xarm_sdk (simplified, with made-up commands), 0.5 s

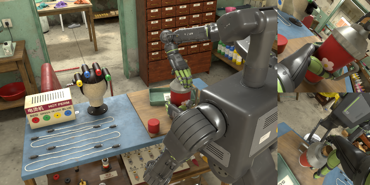R 474 -155 236, 0 0 -100, -99 15 0, 96, tips 15 -26 115, 21 118 116, 4 119 118, -12 119 114, -28 116 94. L 471 -153 98, 47 -86 -21, -88 -47 -1, 96, tips 19 12 123, 22 -108 123, 5 -103 126, -12 -103 122, -28 -104 102. Base. Camera -324 632 859, 71 -47 -53, -58 -81 -5
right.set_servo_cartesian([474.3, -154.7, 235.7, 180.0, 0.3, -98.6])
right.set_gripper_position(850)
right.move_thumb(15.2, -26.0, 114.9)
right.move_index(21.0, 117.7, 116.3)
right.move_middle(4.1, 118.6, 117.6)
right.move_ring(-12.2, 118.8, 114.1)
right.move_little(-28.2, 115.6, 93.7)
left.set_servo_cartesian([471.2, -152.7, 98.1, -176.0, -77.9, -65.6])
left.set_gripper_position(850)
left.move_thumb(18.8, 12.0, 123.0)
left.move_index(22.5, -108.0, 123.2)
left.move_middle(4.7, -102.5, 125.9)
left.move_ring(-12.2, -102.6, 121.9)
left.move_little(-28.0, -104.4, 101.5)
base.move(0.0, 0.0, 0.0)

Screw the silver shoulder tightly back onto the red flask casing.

right.set_servo_cartesian([474.7, -153.9, 226.6, 179.8, 0.0, -39.1])
right.move_thumb(15.0, -24.7, 116.2)
right.move_index(21.0, 117.9, 116.8)
right.move_middle(4.1, 118.5, 118.1)
right.move_ring(-12.3, 118.7, 114.2)
right.move_little(-28.2, 115.8, 93.5)
left.set_servo_cartesian([471.2, -152.1, 96.1, -179.3, -77.8, -62.3])
left.set_gripper_position(774)
left.move_thumb(19.4, -38.7, 125.1)
left.move_index(20.6, -76.9, 128.9)
left.move_middle(3.4, -84.5, 125.3)
left.move_ring(-11.2, -94.7, 123.1)
left.move_little(-28.1, -104.3, 101.6)
base.move(0.1, 0.0, 0.0)
